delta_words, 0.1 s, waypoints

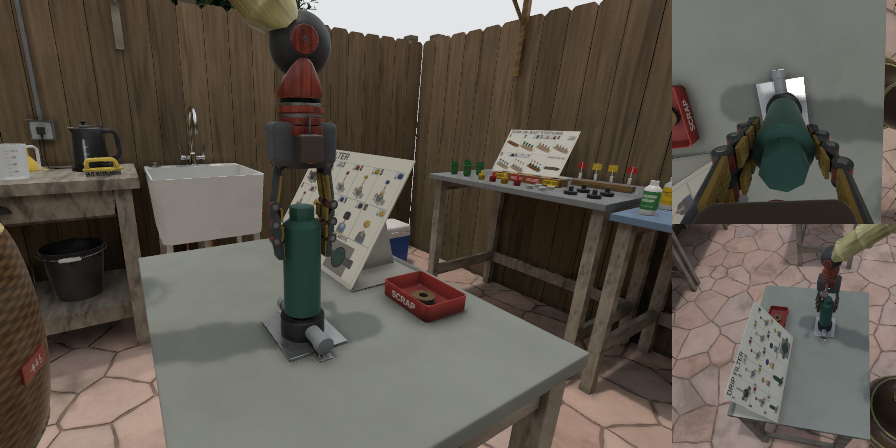R -49 179 520, 0 100 0, -91 0 -41, 57. Base. Camera 338, 1 27 96, 100 -2 0

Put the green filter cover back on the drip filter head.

R left 1 down 1 cw 29 close 9 B501500500
